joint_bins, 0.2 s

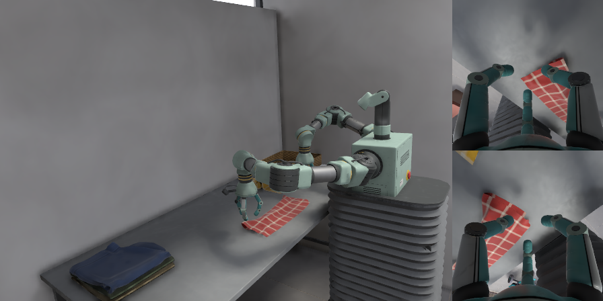R joints 112 23 -109 114 -100 87 49, 421 -65 893, 0 0 -100, -98 -18 0, 53, tips 0 -35 147, 30 17 147, -30 17 147. L joints 117 71 -115 104 -116 108 -12, 433 439 892, 0 0 -100, 99 -14 0, 54, tips 0 35 147, 30 -18 146, -30 -17 147. Torso joints 254. Base. Camera -368 1459 1492, 64 -73 -24, -76 -64 -8

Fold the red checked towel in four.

124 124 130 128 125 129 163 96 128 128 128 128 128 128 128 128 128 123 129 133 137 126 127 165 97 128 128 128 128 128 128 128 128 128 128 128 128 128
